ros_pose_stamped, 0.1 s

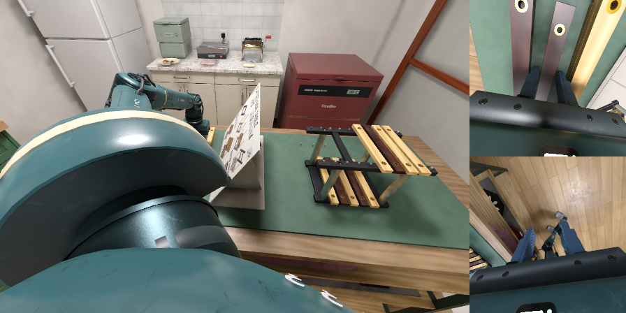R 388 -391 322, 0 1 -100, -73 -68 0, 46. L 293 713 29, 0 0 -100, 77 -64 0, 30. Base. Head 57 43. Camera 74 70 568, 40 62 -68, 84 -54 0
right_pose: {position: {x: 0.3879, y: -0.3912, z: 0.3215}, orientation: {x: -0.918, y: 0.397, z: 0.004, w: 0.003}}
right_gripper: {position: 0.0455}
left_pose: {position: {x: 0.2925, y: 0.7132, z: 0.0294}, orientation: {x: 0.905, y: 0.425, z: -0.002, w: 0.001}}
left_gripper: {position: 0.0300}
base: {forward: 0.0000, left: 0.0000, turn_left: 0.000}
head: {pan: 0.999, tilt: 0.750}

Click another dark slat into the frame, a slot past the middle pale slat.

right_pose: {position: {x: 0.3878, y: -0.3913, z: 0.3215}, orientation: {x: -0.918, y: 0.397, z: 0.004, w: 0.003}}
left_pose: {position: {x: 0.2918, y: 0.7134, z: 0.0253}, orientation: {x: 0.905, y: 0.425, z: -0.002, w: 0.000}}
head: {pan: 0.997, tilt: 0.749}
